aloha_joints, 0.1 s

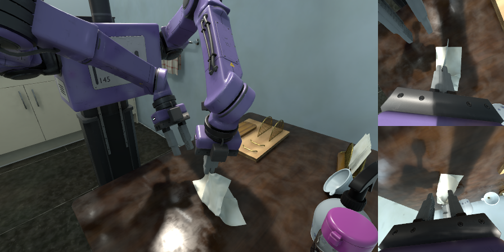R joints 110 8 64 122 -90 -90 154, 401 23 111, 55 -2 -83, 11 99 4, 34. L joints 120 -12 28 70 7 -80 18, 503 22 103, -26 7 -96, 62 78 -11, 2. Torso joints 690. Base. Camera 757 -278 419, -66 60 -45, 68 73 -1
[2.102, -0.205, 0.480, 1.224, 0.119, -1.404, 0.319, 0.02, 1.921, 0.133, 1.113, 2.125, -1.566, -1.575, 2.686, 0.37, 0.690, 0.000, 0.000, 0.000]

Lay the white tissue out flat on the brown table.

[2.102, -0.205, 0.480, 1.224, 0.119, -1.404, 0.320, 0.00, 1.899, -0.138, 1.089, 1.866, -1.432, -1.650, 2.989, 0.37, 0.690, 0.000, 0.000, 0.000]
